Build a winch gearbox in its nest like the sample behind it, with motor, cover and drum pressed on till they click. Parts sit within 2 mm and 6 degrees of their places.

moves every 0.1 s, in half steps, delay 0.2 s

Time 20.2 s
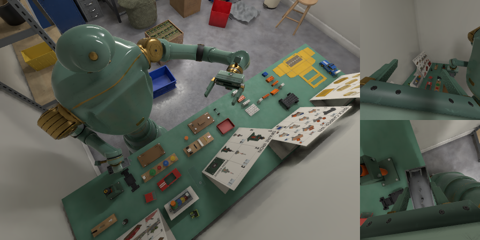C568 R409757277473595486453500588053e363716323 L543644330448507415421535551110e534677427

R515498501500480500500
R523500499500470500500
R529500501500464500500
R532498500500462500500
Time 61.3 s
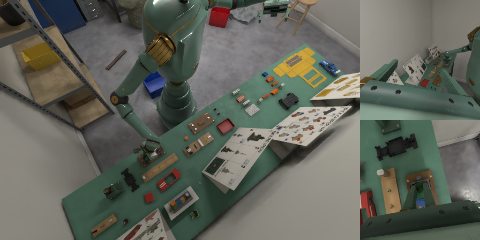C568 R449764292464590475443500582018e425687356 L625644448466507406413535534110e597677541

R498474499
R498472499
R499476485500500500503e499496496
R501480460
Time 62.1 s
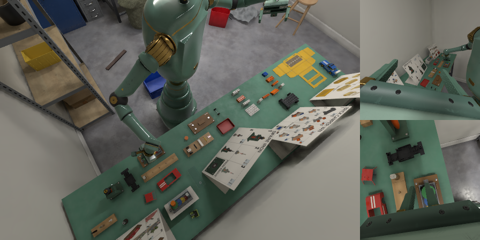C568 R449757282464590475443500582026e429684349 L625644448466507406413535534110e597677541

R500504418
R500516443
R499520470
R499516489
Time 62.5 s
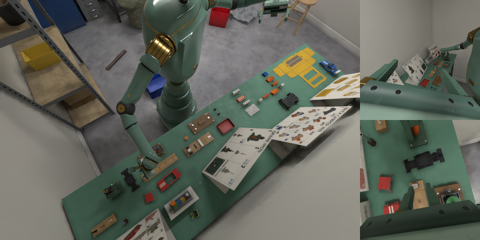C568 R448757263463590475443500582031e441684338 L625644448466507406413535534110e597677541

R501510498498500499504
hold
R500502500500500500497
hold
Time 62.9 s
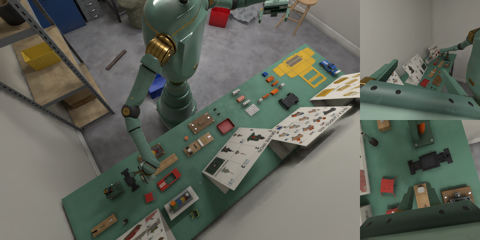C568 R448760261463589474443500582035e443685338 L625644448466507406413535534110e597677541

hold
hold
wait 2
R499508502
R499516502500498500495
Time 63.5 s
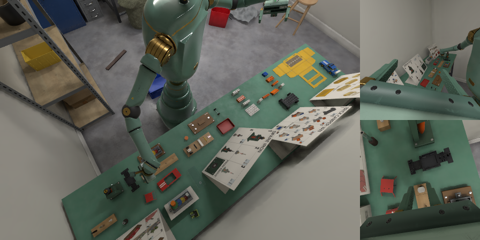C568 R448761261463589475443500582032e443685337 L625644448466507406413535534110e597677541

R502522501
R502520501
R500512500
R499506502
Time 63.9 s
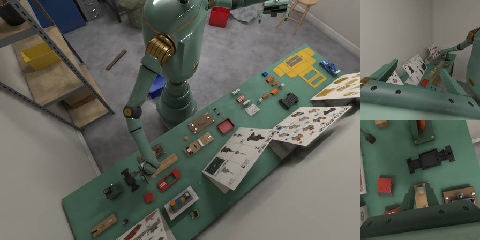C568 R449765261463590474442500582027e446687338 L625644448466507406413535534110e597677541

R499502502
hold
R500498500500500500482
hold
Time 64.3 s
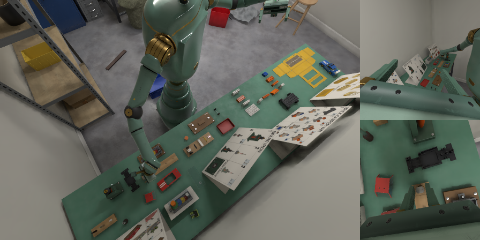C568 R449766261463589474442500582027e446688338 L625644448466507406413535534110e597677541

R500500500
hold
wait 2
R498488499
R499472502
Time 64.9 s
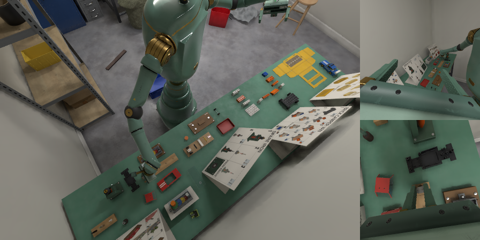C568 R449766261463589474442500582019e446688338 L625644448466507406413535534110e597677541

R502454507
R507444517
R518450546e455484523
R530460575
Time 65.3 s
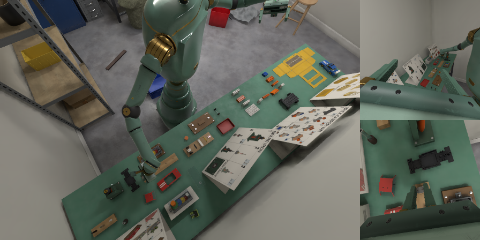C568 R449759262463589474442500582019e440683338 L625644448466507406413535534110e597677541

R537478592
R539494597
R541500600
R541502600
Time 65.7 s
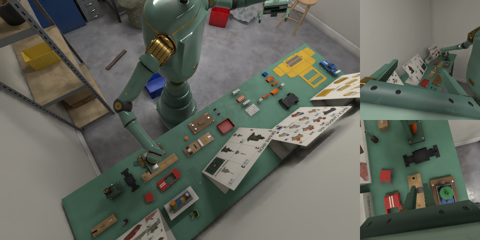C568 R455752275464589473442501581019e432683344 L625644448466507406413535534110e597677541

R541504598e487520532
R539510593
R527526566
R514538534
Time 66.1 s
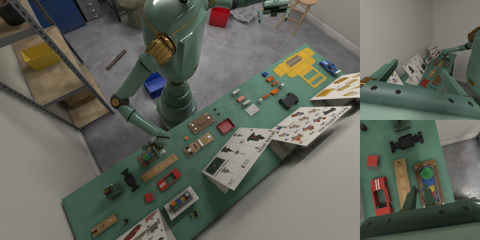C568 R464752296464589474442501582019e427685352 L625644448466507406413535534110e597677541

R506532513
R503516505500500500500
R501506503
hold
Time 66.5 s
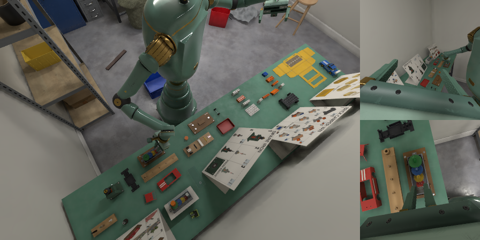C568 R468758305463589474442500582019e428689355 L625644448466507406413535534110e597677541

hold
R498500499
hold
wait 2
R501506498
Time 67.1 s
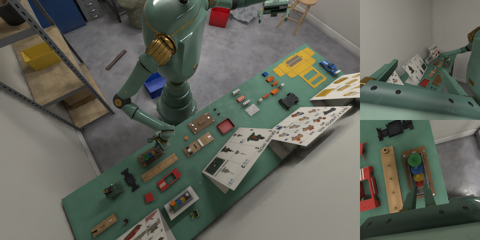C568 R468759305463589474442500582019e429689355 L625644448466507406413535534110e597677541

R499510497500502500500
R499512497
R500512500
R502514501
R500516500
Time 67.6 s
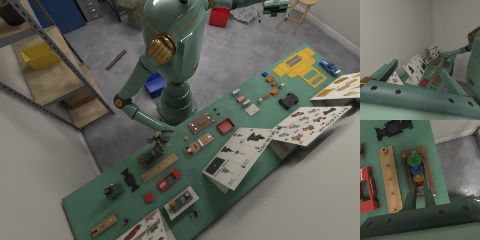C568 R468761304463589474443500582019e429690355 L625644448466507406413535534110e597677541

R500516500
R500514500
hold
hold
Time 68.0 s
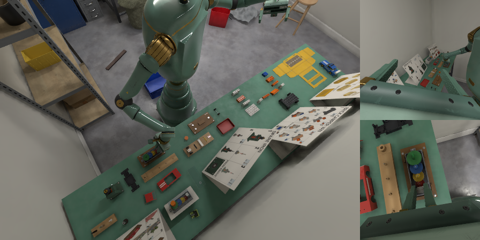C568 R468763304463589474443500582019e430691355 L625644448466507406413535534110e597677541

hold
hold
hold
R498502499
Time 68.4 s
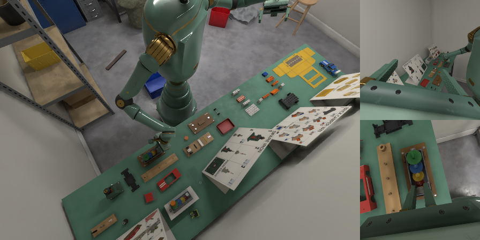C568 R468764305462589474443500582019e431691355 L625644449466507406413535534110e597677541

R498496499
R498494499
R497494501
R499496502
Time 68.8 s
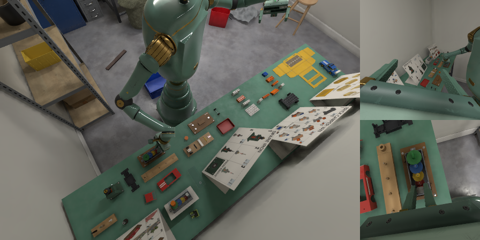C568 R468763304463589474443500582019e430691355 L625644448466507406413535534110e597678541

R500498500
hold
hold
hold
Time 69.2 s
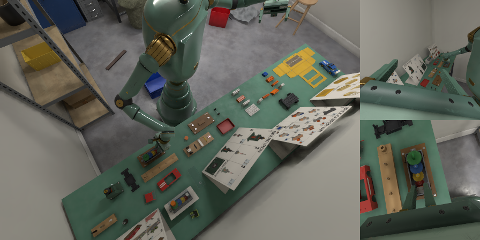C568 R468763305463589474443500582019e430691355 L625644448466507406413535534110e597677541

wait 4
R500488500
R500476500
R497474501
R497480501
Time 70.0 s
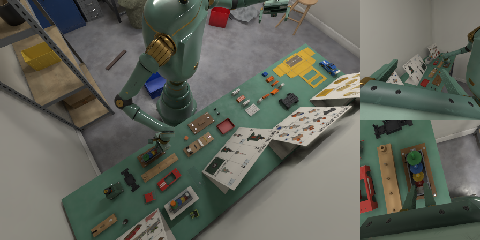C568 R468761305463589474443500582019e429690354 L625644448466507406413535534110e597677541

R498492499
R498502499
R500506500
hold
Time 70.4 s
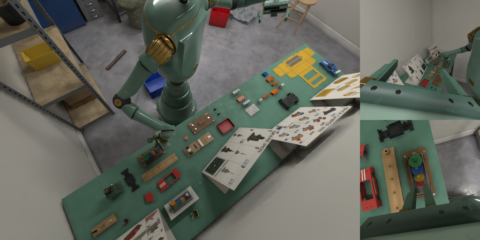C568 R468758305463589474443500582019e428689354 L625644448466507406413535534110e597677541

hold
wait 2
R500506500500498500500
R500510500500496500500
R500512500
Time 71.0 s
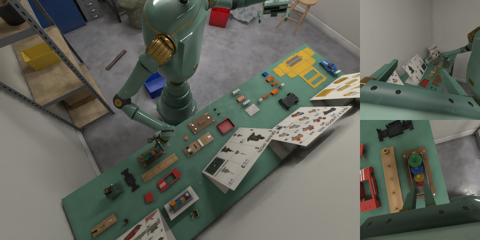C568 R468759305463589474443500582019e429689354 L625644448466507406413535534110e597677541

R500510500
R500514500
R500516500
R500516500
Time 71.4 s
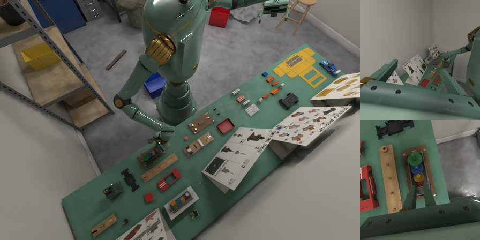C568 R468761304463589474442500581019e429690354 L625644448466507406413535534110e597677541

R501514503
R499514502
R498518499
R498518499
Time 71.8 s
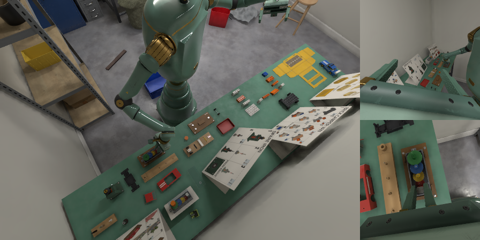C568 R468764305463589473441500581019e430691354 L625644449466507406413535534110e597677541

hold
R496516499
hold
hold
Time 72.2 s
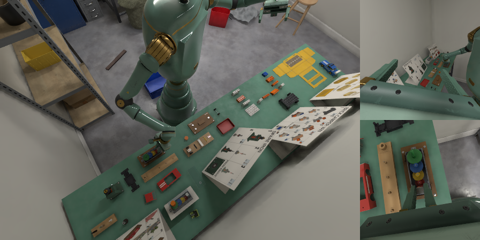C568 R468764305463589473441500581019e431691354 L625644449466507406413535534110e597677541

R496506499
R498496499
R498494499
R498494499
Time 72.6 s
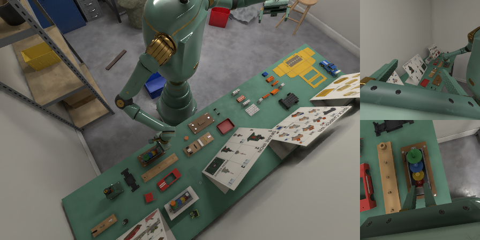C568 R468764305463589474441500581019e430691354 L625644448466507406413535534110e597678541

hold
hold
hold
R500498500
